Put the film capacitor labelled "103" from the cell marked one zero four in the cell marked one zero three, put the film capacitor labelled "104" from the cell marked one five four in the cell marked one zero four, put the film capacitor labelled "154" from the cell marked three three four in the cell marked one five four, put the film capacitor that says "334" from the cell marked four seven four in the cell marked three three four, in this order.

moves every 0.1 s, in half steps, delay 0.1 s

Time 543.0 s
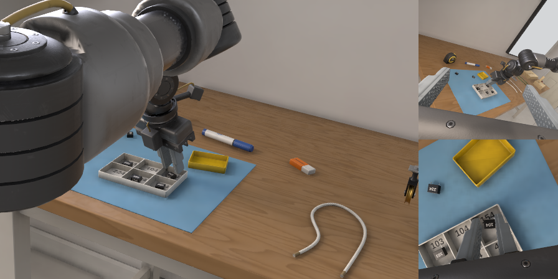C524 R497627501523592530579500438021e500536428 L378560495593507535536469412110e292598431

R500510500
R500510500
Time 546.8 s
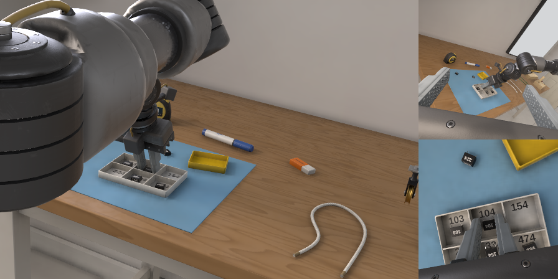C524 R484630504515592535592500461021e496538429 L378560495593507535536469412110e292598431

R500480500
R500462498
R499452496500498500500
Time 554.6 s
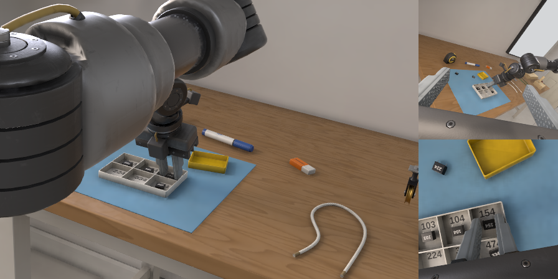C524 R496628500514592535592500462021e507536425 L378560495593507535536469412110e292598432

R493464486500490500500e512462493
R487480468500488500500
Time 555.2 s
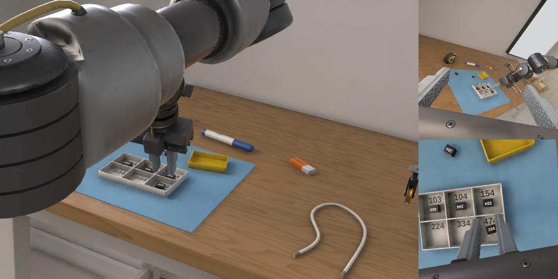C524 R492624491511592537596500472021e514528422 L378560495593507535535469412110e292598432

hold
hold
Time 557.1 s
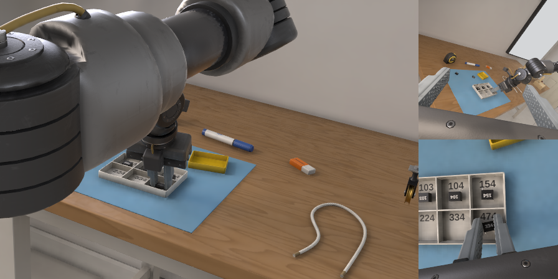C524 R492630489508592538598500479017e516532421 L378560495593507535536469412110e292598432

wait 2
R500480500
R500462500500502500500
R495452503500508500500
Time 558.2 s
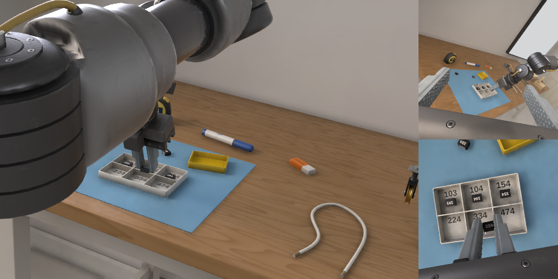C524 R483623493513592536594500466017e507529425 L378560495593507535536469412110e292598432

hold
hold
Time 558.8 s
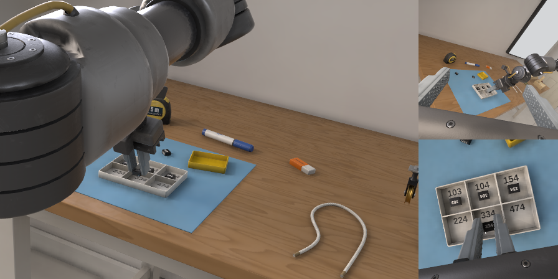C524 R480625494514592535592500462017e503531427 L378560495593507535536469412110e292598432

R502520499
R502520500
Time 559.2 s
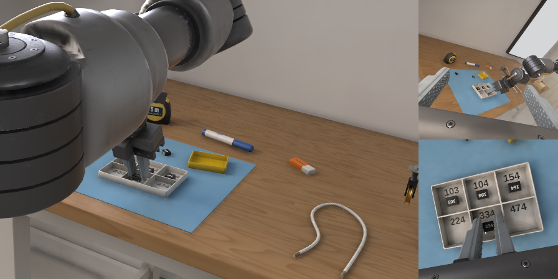C524 R480629494514592535592500462017e503534427 L378560495593507535536469412110e292598432

R500504500500500500510
R500502500500500500504
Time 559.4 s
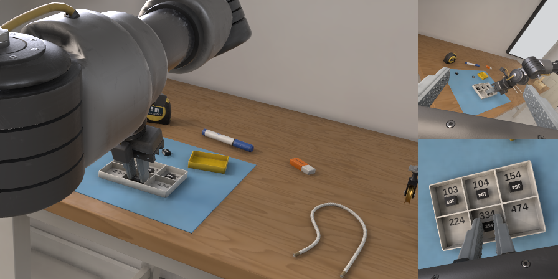C524 R480630494514592535592500462017e503535427 L378560495593507535536469412110e292598432

hold
hold
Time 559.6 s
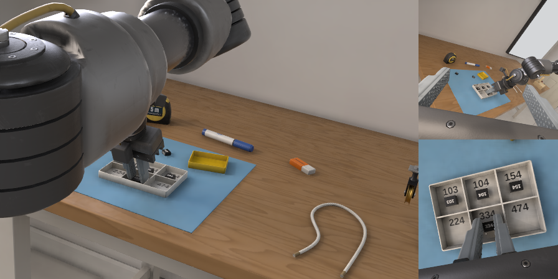C524 R480630494514592535593500462026e502535427 L378560495593507535536469412110e292598432

hold
hold
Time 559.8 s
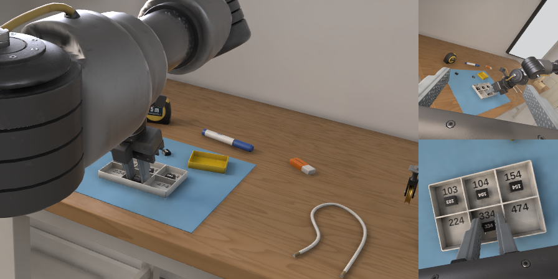C524 R480630494514592535593500462021e502535427 L378560495593507535536469412110e292598432

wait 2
R500480498
R500458498500500500540
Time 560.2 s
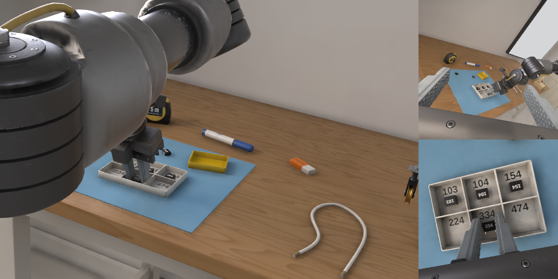C524 R480630494514592535593500462021e502535427 L378560495593507535536469412110e292598432

R501426496500500500540e506440493
R499406494500500500540
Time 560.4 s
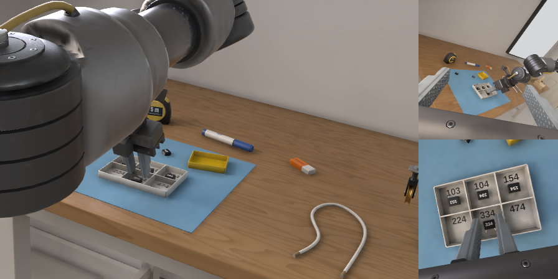C524 R480625493514592535593500462022e503532427 L378560495593507535535469412110e292598432

R500392492500500500540
R499392489500500500540
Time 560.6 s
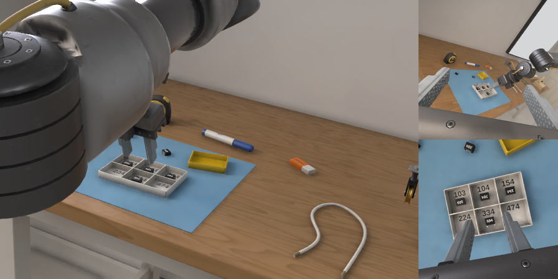C524 R480615493514592536593500462050e504525426 L378560495593507535535469412110e292598432

R500406490500500500540
R500426490500500500539
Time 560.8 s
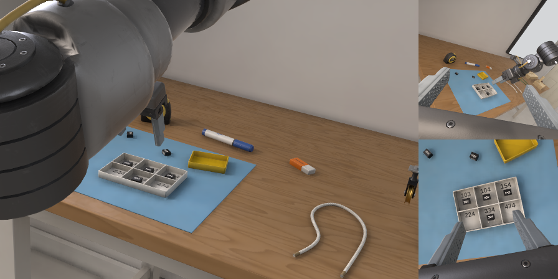C524 R480605492515592536593500462078e505518424 L378560495593507535535469412110e292598432

R499452494
R501470496
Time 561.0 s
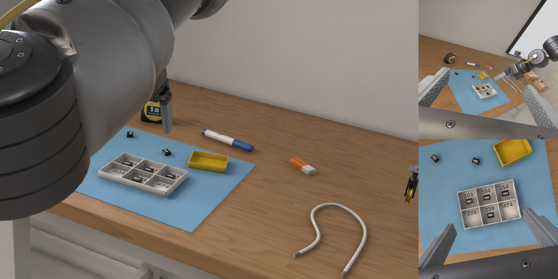C524 R480597491514592536593500462110e506511422 L378560495593507535535469412110e292598432

R500486498
hold
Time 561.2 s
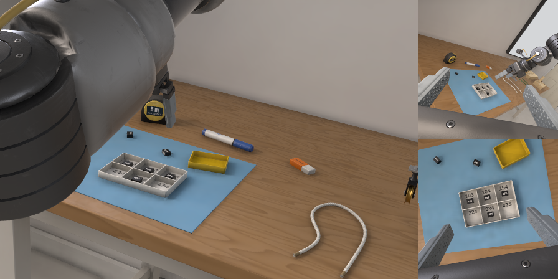C524 R480596490514592536593500462110e506511422 L378560495593507535535469412110e292598432

hold
hold
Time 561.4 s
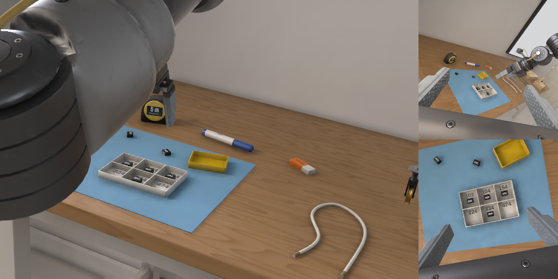C524 R480595490514592536593500462110e506510421 L378560495593507535535469412110e292598432

hold
hold
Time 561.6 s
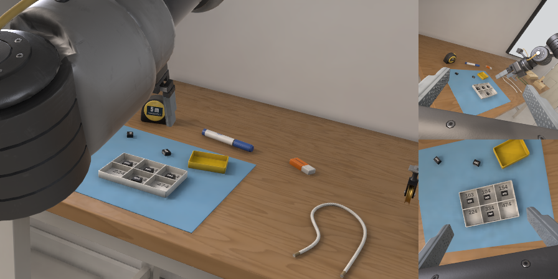C524 R480595490514592536593500462110e506510422 L378560495593507535536469412110e292598432

hold
hold
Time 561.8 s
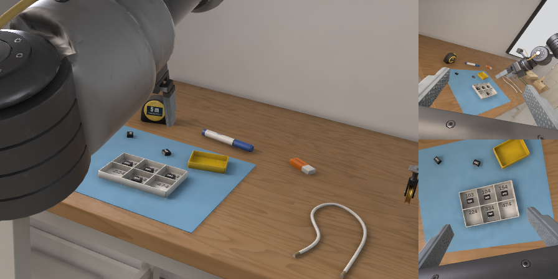C524 R480595490514592536593500462110e506510422 L378560495593507535536469412110e292598432

hold
hold
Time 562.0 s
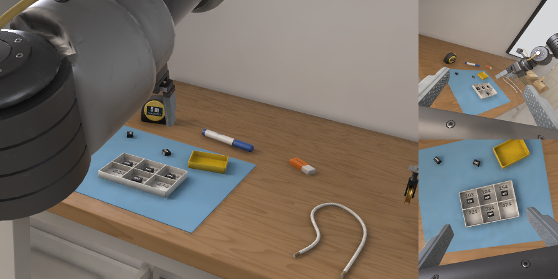C524 R480595490514592536593500462110e506510422 L378560495593507535536469412110e292598432

done
